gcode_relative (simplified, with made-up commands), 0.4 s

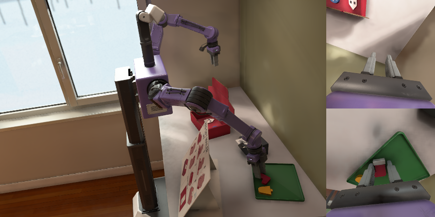R 479 -519 826, 14 -20 -97, 79 61 -1, 37. L 491 251 1117, 7 2 -100, -19 98 1, 30. Base. Camera 10 -1496 1825, 5 87 -49, 98 -13 -13

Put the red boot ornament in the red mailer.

T1 G91 G1 X-0.3 Y0.1 Z2.0 A0.2 B0.2 C0.0 S22.6
